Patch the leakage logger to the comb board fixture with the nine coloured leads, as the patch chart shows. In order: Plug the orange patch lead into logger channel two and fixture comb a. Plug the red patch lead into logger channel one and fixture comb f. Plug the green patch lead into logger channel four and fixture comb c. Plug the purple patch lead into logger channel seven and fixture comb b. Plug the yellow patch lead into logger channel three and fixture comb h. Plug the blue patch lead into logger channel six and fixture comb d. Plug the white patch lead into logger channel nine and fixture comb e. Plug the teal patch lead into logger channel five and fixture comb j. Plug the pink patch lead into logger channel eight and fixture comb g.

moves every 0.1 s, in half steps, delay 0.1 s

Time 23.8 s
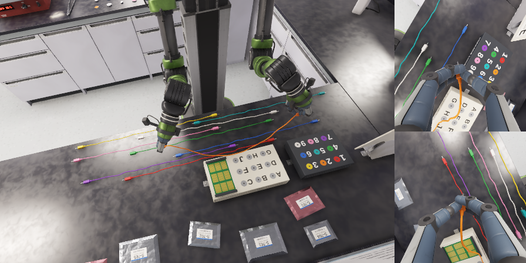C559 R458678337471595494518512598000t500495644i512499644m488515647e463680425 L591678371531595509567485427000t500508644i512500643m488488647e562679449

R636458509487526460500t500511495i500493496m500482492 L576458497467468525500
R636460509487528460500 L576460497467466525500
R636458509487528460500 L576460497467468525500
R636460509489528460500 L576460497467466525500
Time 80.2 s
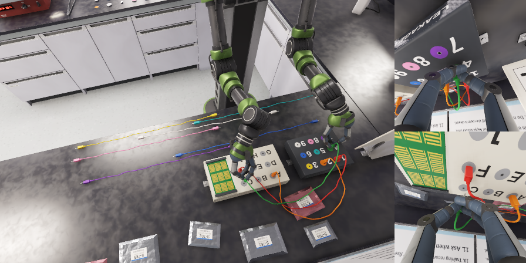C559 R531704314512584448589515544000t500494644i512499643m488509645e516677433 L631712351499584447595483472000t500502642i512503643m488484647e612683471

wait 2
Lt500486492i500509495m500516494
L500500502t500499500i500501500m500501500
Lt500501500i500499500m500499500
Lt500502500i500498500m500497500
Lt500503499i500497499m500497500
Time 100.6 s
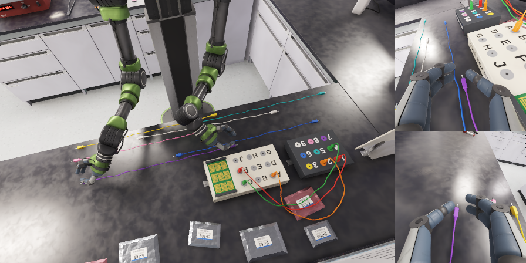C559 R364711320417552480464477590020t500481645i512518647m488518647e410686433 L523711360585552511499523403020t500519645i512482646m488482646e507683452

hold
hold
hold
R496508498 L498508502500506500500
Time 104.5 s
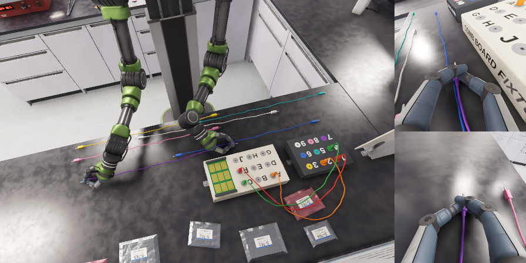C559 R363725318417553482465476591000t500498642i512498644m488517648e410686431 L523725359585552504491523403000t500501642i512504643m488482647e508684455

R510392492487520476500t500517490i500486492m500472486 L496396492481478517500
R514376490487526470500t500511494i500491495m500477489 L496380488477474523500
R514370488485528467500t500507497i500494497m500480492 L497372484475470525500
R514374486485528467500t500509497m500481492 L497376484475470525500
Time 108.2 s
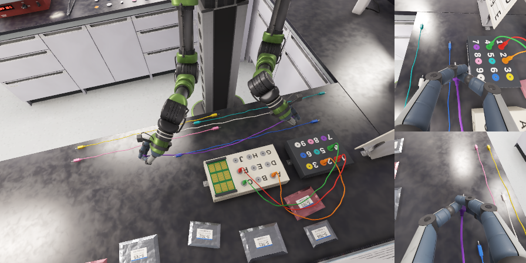C559 R435691332433574492485497599000t500495644i512499644m488515647e476681434 L590691372569572511514502401000t500501642i512505643m488482647e574680461

hold
hold
hold
hold
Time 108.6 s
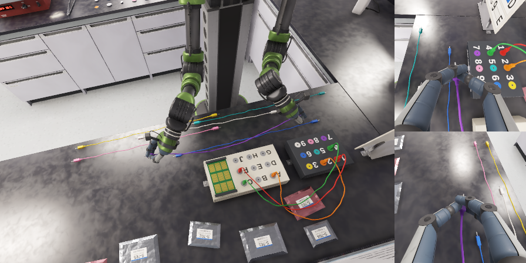C559 R440691333433574492485497599000t500495644i512499644m488515647e481681435 L594691373569572511514502401000t500501642i512505643m488482647e579680462

hold
hold
hold
hold
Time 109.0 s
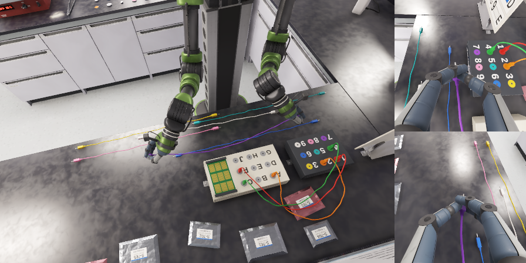C559 R440691333433574492485497599000t500495644i512499644m488515647e481681435 L594691373569572511514502401000t500501642i512505643m488482647e579680462

hold
hold
hold
hold
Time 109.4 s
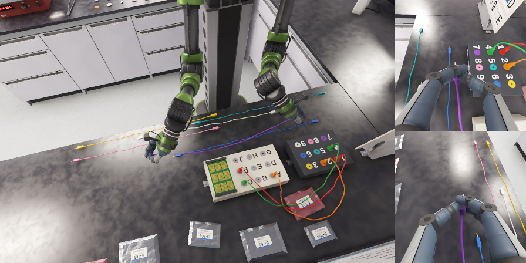C559 R439691333433574492485497599000t500495644i512499644m488515647e481681435 L594691373569572511514502401000t500501642i512505643m488482647e579680462

hold
R504496502
R512494504498504496500 L506494502496496504500
R524490505496508492500 L510490500494492508500
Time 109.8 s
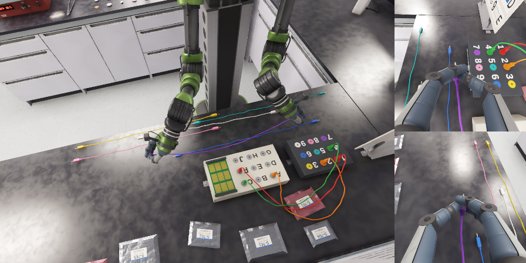C559 R440691333433574492485497599000t500495644i512499644m488515647e481681435 L594691373569572511514502401000t500501642i512505643m488482647e579680462

R546480506493514484500 L522482499488484514500
R568472508489520478500 L530474497481478519500
R586466509485526471500 L538468495477472525500
R594464511483530467500 L540464495475470529500
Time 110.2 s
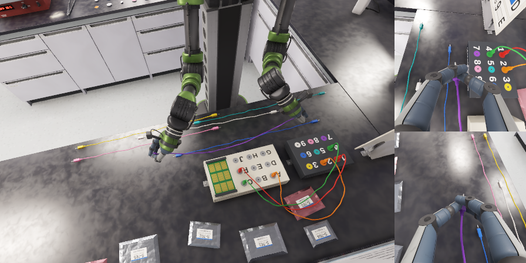C559 R445689333438578493491501600000t500495644i512499644m488515647e482680434 L596689373564576512521497402000t500501642i512505643m488482647e580680461

R598464511483530465500 L542464496473468529500
R598464511483530465500 L542464496473466529500
R598462513483530465500 L542464496473466529500
R598462513483532465500 L542464496473468529500
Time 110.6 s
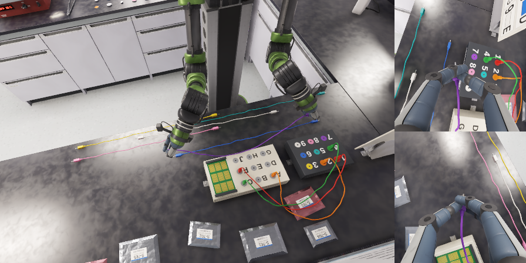C559 R461684335453588495508510599000t500495644i512499644m488515647e486679431 L602684372549587509539488409000t500501642i512505643m488482647e583679458

R598464513483532465500 L542464496473468529500
R596464511483532465500 L544464496473468529500
R596464511483530465500 L544464496473466531500
R596464511485530465500 L542464498473466531500
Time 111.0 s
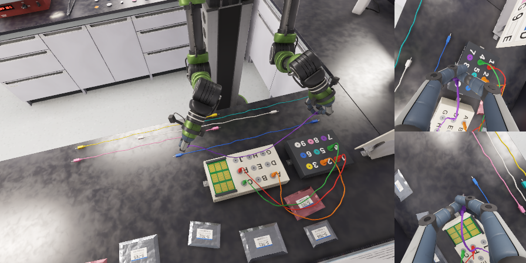C559 R478678337471596492530516594000t500495644i512499644m488515647e491677428 L609678370531595502559482421000t500501642i512505643m488482647e588677454

R598464513483530465500 L542464496473466529500
R598464513483530465500 L542464498473468529500
R598464513483530465500 L542466496473468529500
R596464513483530463500 L542466498473468529500
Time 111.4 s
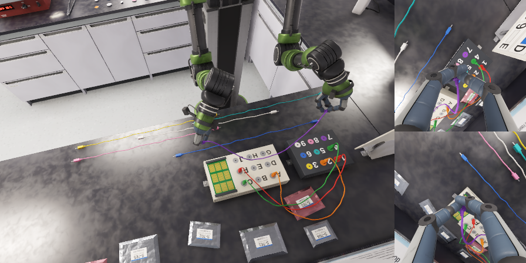C559 R492673338486598488546517587000t500495644i512499644m488515647e494676426 L615673369517598493574482435000t500501642i512505643m488482647e591676452

R596464513485530463500 L540466497473468529500
R596466513483530465500 L540466497473468529500
R596468511485530465500 L540466495473468529500
R596470507485530467500 L540470491475468529500
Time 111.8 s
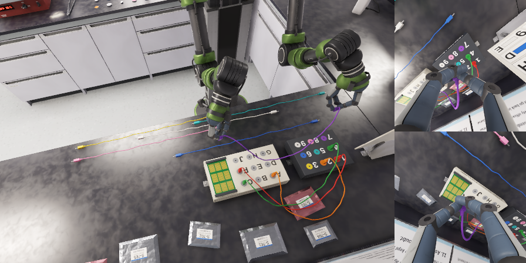C559 R508668340503598480563514576000t500495644i512499644m488515647e499675425 L621668368504598480586487451000t500501642i512505643m488482647e596675451

R593478487491526472500 L537478471481472525500
R591490463497520480500 L530492449491478520500
R587508431506512490500 L525508415501486514500
R581522405514506497500 L518522389512494508500
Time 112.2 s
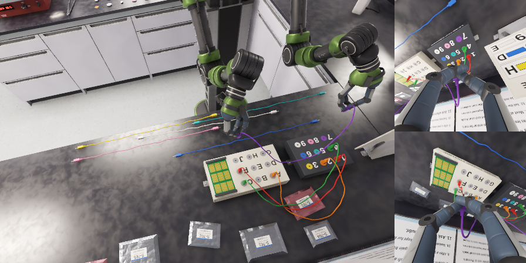C559 R524664339515595473576507565000t500495644i512499644m488515647e504672423 L627664364494595468594495467000t500501642i512505643m488482647e601673448

R580530387518502501500i500491496m500480491 L517530373516498507500
R578534383520500503500t500515492i500489494m500477489 L515534366518500505500
R576536385518500505500t500518490i500486492m500475488 L513534372518500505500
R572538395514498502500t500521487i500484490m500472486 L510536386516500503500
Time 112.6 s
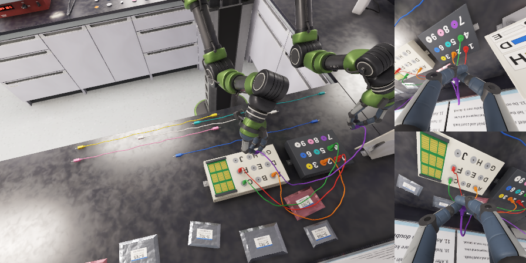C559 R539669320515597482578500563000t500495644i512499645m488515647e514657408 L631670342489597477595503470000t500501642i512505643m488482647e605658431

R557546422504498500500t500524485i500483489m500470484 L502544432506500500500
R538556455494500498500t500526483i500481487m500468482 L493556482494500498500
R516568493482500495500 L483570541482500495500
R501576520472500493500t500525484m500467482 L477578587472500493500
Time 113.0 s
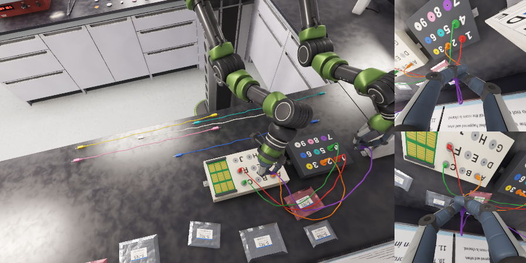C559 R548676308514598486577498563000t500496643i512497644m488515647e518648402 L632676331488598481595506470000t500501642i512505643m488482647e605653426

R493580538464500491500t500520488i500486491m500471485 L480580617464500491500
R488580546460500491500t500515493i500490494m500475488 L485580630460500491500
R488578548460500491500t500509497i500494497m500480491 L491576628460500491500
R488574544462500491500t500508497i500495497m500481491 L496574620462500491500
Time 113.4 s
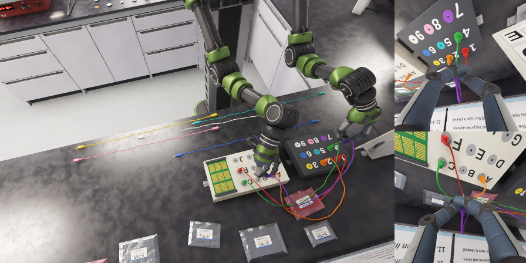C559 R548690312519593467578507563000t500496644i512497644m488515647e512666418 L629690348493592462595494470000t500501642i512505643m488482647e599678456

R491566534468500493500t500510496 L499564596470500493500
R493556524476500495500 L500556570478500495500
R496542514 L501540538
R498530506 L499528518
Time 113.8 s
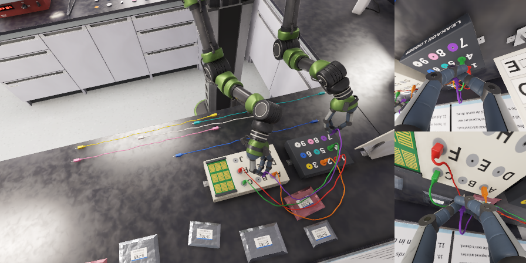C559 R547699317522586453578513561000t500494645i512498644m488515647e508674428 L628700362497585448595486472000t500501642i512505643m488482647e596685475

L500514506
hold
hold
R498498504
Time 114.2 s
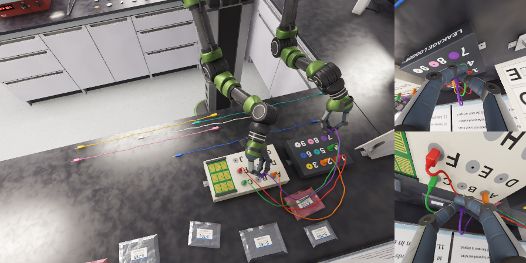C559 R547703317522584451578515561000t500494645i512498644m488515647e507675430 L628704364497584446595485472000t500501642i512505643m488482647e595686479

hold
hold
hold
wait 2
L498498502
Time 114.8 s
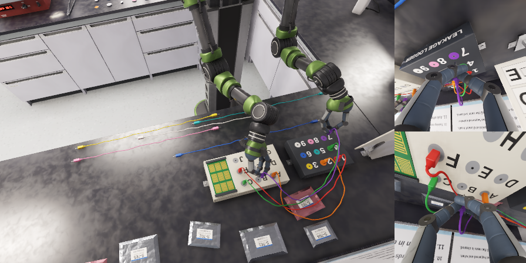C559 R546703317522584451578515561000t500494645i512498644m488515647e507676430 L628704364497584446595485472000t500501642i512505643m488482647e595686479

R498498502t500511494m500482492 L496498500
hold
hold
L498498502
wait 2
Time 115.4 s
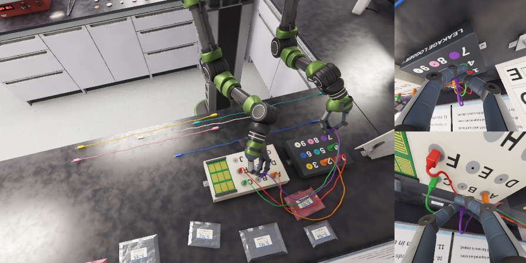C559 R546703317522584451578515561000t500494644i512498644m488515647e507676430 L628703364497584446595485472000t500501642i512505643m488482647e595686479

R498502502500500502500 L498502504498500500500
R496506502500500504500 L498508504496500498500
R494512500500500508500 L498514504
R494516500500500508500 L498520504494502496500
R494518500502500508500 L498522504
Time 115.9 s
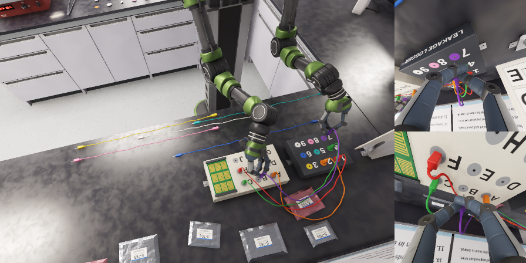C559 R546705317520585451578517561000t500494644i512498644m488515647e507676430 L628705364498584445595484472000t500501642i512505643m488482647e595686480

R496520502 L498522504496500496500
R496518502 L498518502
R498516502500500502500 L498514502
R498514502 L498512502
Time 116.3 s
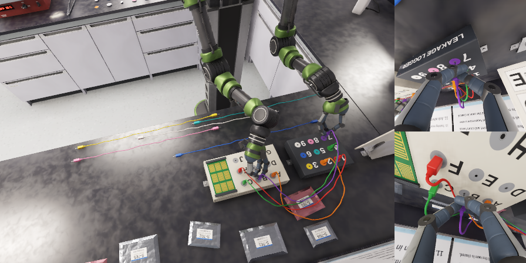C559 R545709317517586452577518561000t500494644i512498644m488515647e507675430 L628709364500583444594482473000t500501642i512505643m488482647e594687483

L500510502
R498506502t500513494i500493496m500481492 Lt500475482m500531485
Rt500516492i500490494m500479490
Rt500519490i500488493m500476489
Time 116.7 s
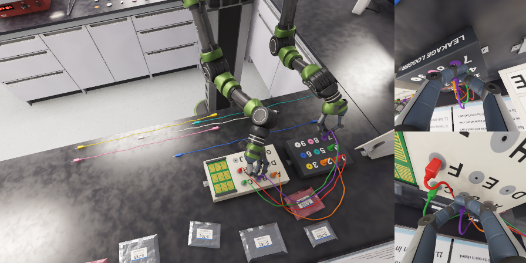C559 R545709317517586452577519561000t500494644i512498644m488514647e507675430 L628710364499582443594482473000t500501642i512505643m488482647e594687483

Rt500522487i500485491m500474487
Rt500525485i500483489m500471485
Rt500527482i500482487m500469483
R498506502500500500500i500482488 L500504502500500500500
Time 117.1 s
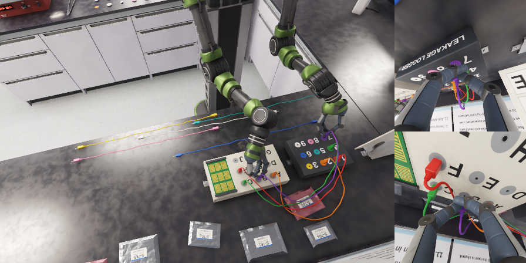C559 R545709317517586452577519561000t500495644i512496643m488515647e507675430 L628710364499582443594482473000t500501642i512505643m488482647e594687483

R498508500t500526483 L500506500500500502500
R498514500500500498500i500483489 L500512500
R498520500500500496500 L500518500500500504500
R498524498500500496500 L500524500500500504500
